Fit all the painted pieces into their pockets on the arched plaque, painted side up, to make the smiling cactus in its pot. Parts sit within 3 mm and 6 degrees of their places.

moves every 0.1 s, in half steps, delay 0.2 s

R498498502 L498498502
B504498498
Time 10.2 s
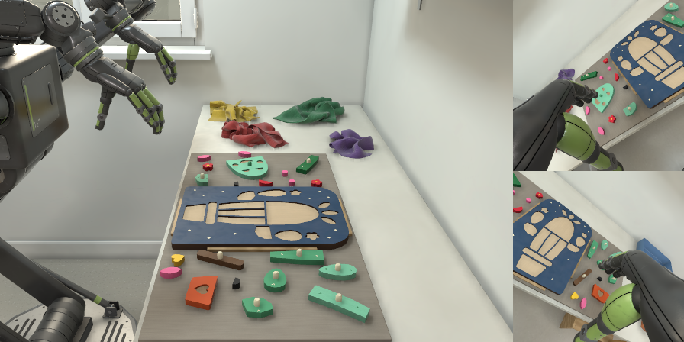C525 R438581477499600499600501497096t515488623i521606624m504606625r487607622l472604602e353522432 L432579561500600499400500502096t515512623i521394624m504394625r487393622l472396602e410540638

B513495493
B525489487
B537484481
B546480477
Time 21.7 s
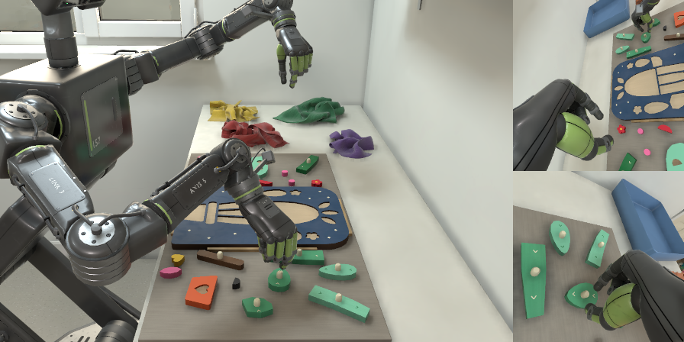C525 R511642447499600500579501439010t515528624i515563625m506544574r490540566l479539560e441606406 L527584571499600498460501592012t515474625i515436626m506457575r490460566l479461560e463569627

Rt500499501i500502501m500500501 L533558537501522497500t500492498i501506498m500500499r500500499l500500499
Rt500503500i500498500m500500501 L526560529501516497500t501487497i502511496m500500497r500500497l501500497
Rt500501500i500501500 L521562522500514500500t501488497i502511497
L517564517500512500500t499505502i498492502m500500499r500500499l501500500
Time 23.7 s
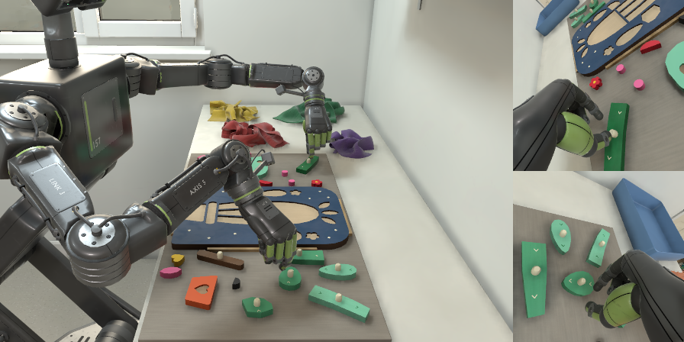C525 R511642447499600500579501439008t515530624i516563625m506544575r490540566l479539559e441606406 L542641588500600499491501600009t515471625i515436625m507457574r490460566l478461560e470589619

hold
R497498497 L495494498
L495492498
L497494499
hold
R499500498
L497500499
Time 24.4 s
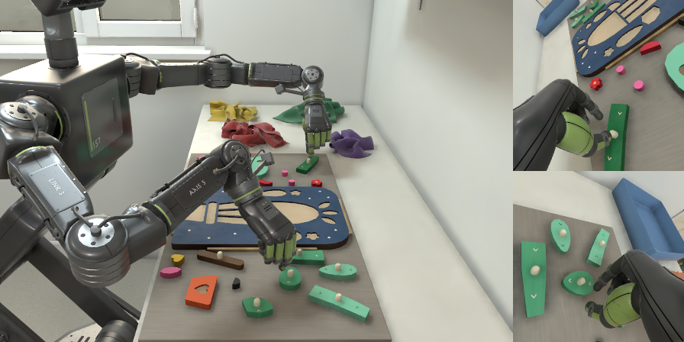C525 R511642447499600500579501439008t515530624i516563625m506544575r490540566l479539559e440606406 L542641588500600499491501600009t515471625i515436625m507457574r490460566l478461560e470589620

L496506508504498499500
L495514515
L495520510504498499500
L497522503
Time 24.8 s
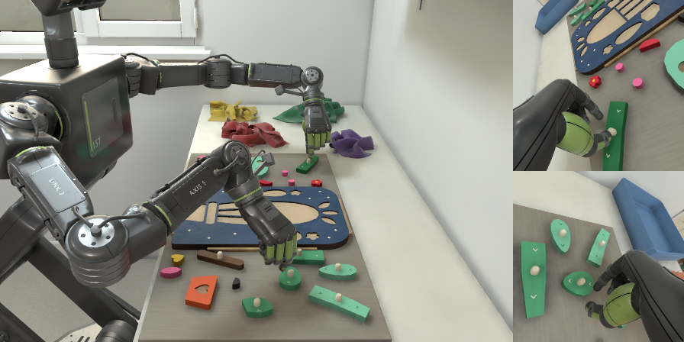C525 R511642447499600500579501439008t515530624i516563625m506544575r490540566l479539559e440606406 L542643590501600501491499600009t515471625i515436625m507457574r490460566l478461560e469590620

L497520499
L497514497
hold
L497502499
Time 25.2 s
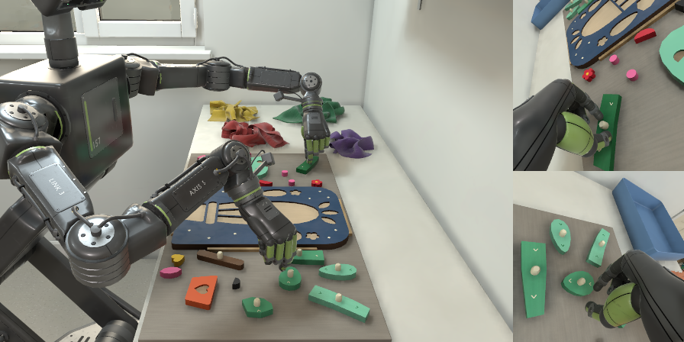C525 R511642447499600500579501439008t515530624i516563625m506544575r490540566l479539559e440606406 L541647591501600502490498599009t515471625i515436625m507457574r490460566l478461560e469591620

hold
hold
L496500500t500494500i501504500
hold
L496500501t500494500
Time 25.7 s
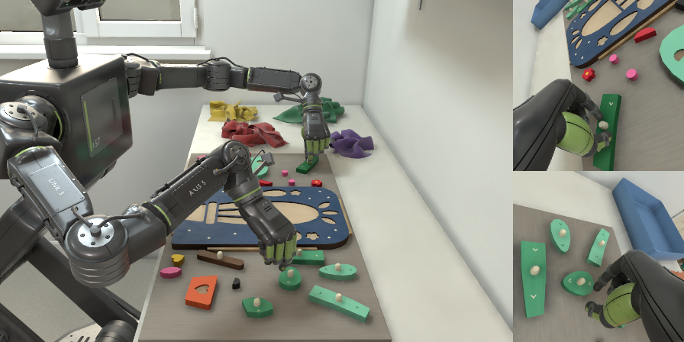C525 R511642447499600500579501439008t515530624i516563625m506544575r490540566l479539559e440606406 L541647591501600502490498599009t515471624i515436625m507457574r490460566l478461560e469591620

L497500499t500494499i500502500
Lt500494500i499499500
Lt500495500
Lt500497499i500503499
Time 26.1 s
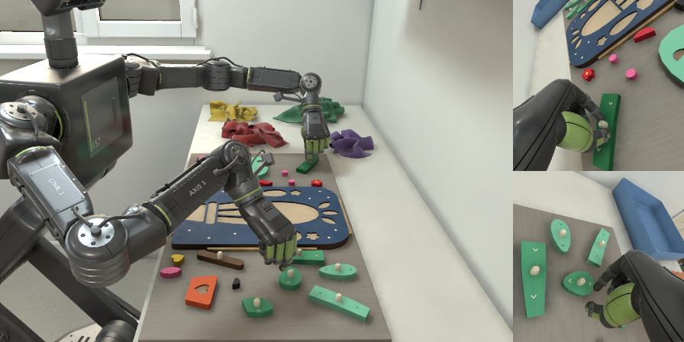C525 R511642447499600500579501439008t515530624i516563625m506544575r490540566l479539559e440606406 L541647591501600502490498599002t515465625i516439625m507457574r490460566l478461560e469591620

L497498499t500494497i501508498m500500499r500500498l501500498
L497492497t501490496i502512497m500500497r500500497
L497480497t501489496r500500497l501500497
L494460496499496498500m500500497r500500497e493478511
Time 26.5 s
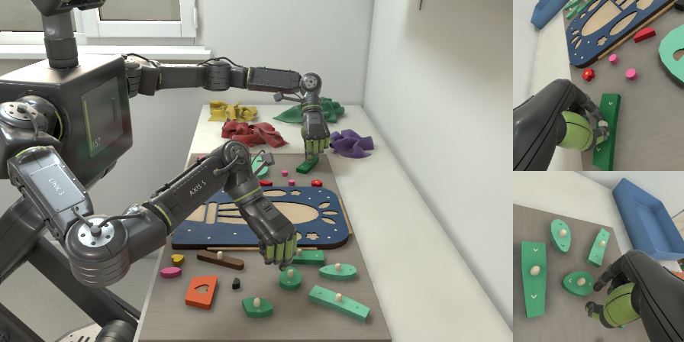C525 R511642447499600500579501439008t515530624i516563625m506544575r490540566l479539559e440606406 L541647591501600502490498599000t515463624i516440625m507457573r490460565l479461559e469591620

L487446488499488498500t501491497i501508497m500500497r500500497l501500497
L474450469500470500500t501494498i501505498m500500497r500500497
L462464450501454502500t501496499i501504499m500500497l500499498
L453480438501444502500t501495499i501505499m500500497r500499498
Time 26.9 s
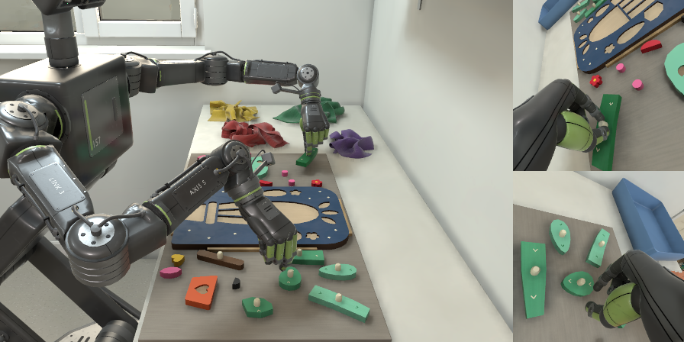C525 R511642447499600500579501439008t515530624i516563625m506544575r490540566l479539559e440606406 L540639589502600502483499599000t515463624i516441625m507456569r490460561l479461555e467588623

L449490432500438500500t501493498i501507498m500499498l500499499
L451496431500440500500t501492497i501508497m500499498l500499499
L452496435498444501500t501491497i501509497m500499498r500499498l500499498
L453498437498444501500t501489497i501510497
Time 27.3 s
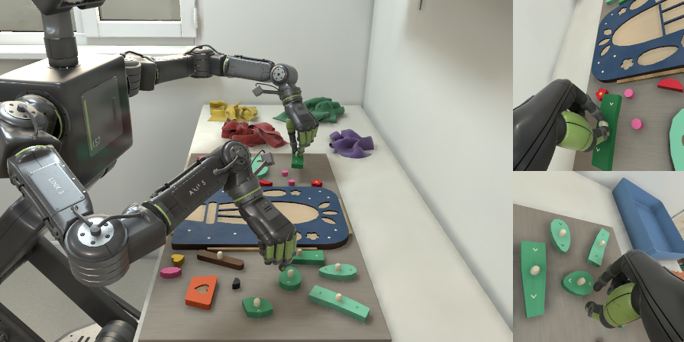C525 R511642447499600500579501439008t515530624i516563625m506544575r490540566l479539559e440606406 L530636575501600502444499583000t515463624i516440625m507456566r490459559l479460553e456584633

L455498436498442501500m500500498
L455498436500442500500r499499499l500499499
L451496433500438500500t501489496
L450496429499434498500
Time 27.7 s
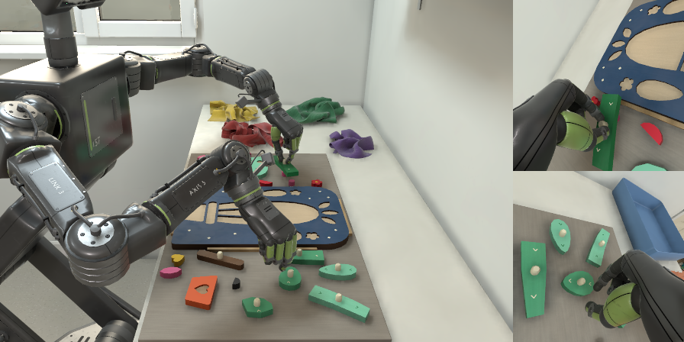C525 R511642447499600500579501439008t515530624i516563625m506544575r490540566l479539559e440606406 L520635561500600501415500553000t515463624i516440625m507455563r490459557l478459552e454583635

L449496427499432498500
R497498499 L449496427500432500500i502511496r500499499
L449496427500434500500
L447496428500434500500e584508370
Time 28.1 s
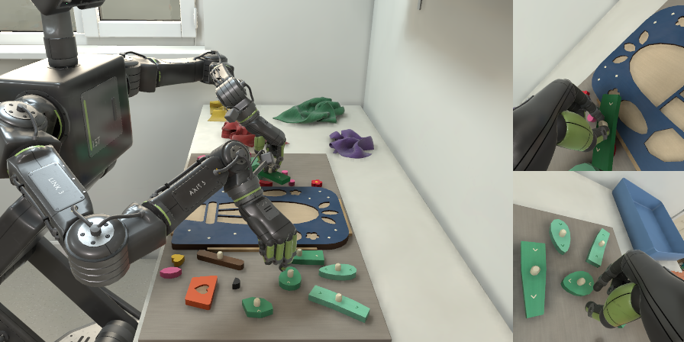C525 R511642447499600500579501439008t515530624i516563625m506544575r490540566l479539559e440606406 L509635545501600500400501507000t515462624i516440625m507455563r490458557l478458551e466587624

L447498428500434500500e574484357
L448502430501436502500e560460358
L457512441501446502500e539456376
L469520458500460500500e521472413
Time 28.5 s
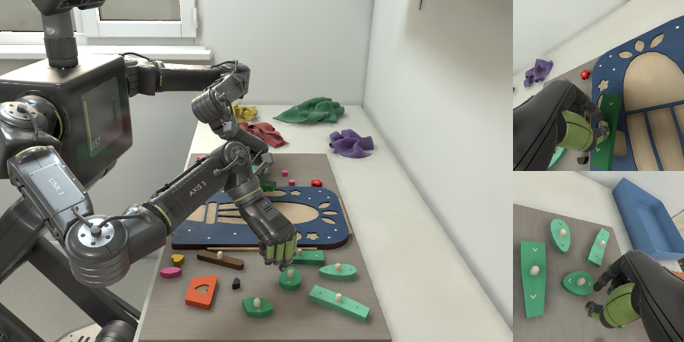C525 R511642447499600500579501439008t515530624i516563625m506544575r490540566l479539559e440606406 L499635529501600499409501459000t515463624i516441625m507455563r490457556l478458551e484588598

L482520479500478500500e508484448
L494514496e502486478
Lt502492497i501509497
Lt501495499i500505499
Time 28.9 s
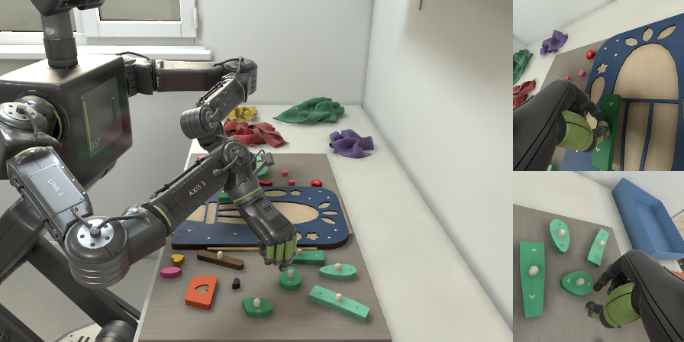C525 R511642447499600500579501439008t515530624i516563625m506544575r490540566l479539559e440606406 L493639521501600500421501438000t515463624i516441625m507455563r490457556l478458551e489581578

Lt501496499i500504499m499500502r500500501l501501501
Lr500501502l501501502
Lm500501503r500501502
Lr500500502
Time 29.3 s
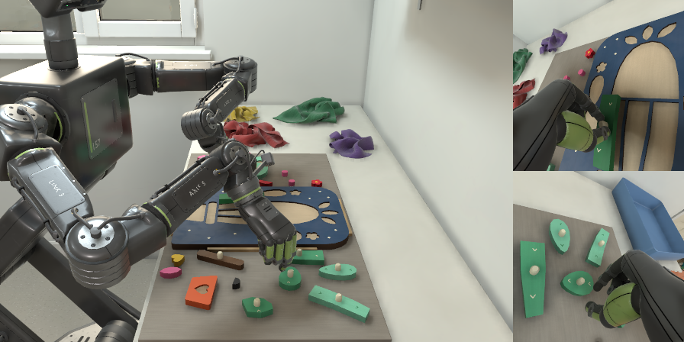C525 R511642447499600500579501439008t515530624i516563625m506544575r490540566l479539559e441606406 L493640521501600499421501438001t516463624i516440625m506455564r490457557l478459552e489580577

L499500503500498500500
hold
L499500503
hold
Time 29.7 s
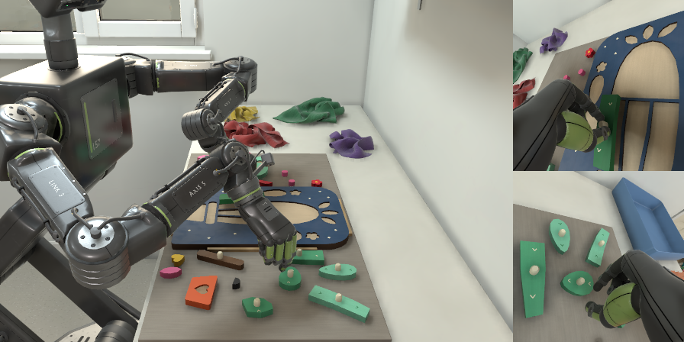C525 R511642447499600500579501439008t515530624i516563625m506544575r490540566l479539559e440607406 L493640521501600499422500438000t516463624i516440625m507456566r490458559l479459553e489581577

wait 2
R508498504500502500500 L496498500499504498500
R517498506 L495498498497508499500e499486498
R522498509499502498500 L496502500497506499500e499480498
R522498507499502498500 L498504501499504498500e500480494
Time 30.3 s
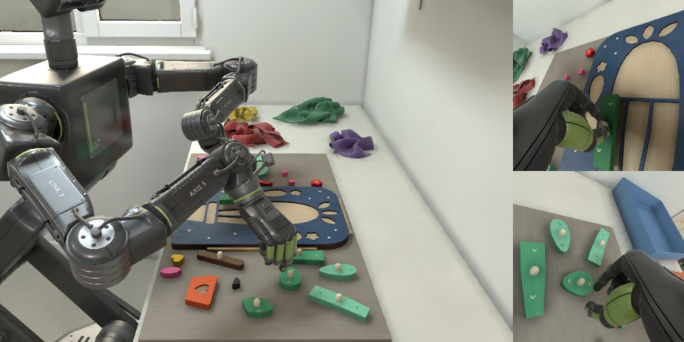C525 R512642447499600500579501439008t515530624i516563625m506544575r490540566l479539559e441607407 L493640521501600499421501438000t516463624i516440625m507456566r490458559l479459553e489581578

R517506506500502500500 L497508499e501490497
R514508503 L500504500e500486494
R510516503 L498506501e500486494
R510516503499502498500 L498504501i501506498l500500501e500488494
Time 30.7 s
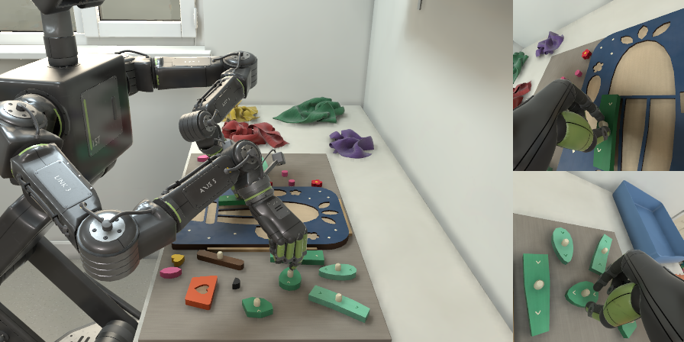C525 R517642448499600500578501438008t515530624i516563625m506544575r490540566l479539559e444606410 L493642521502600499419501441000t516463624i516440625m507456566r490458559l479459553e489577577

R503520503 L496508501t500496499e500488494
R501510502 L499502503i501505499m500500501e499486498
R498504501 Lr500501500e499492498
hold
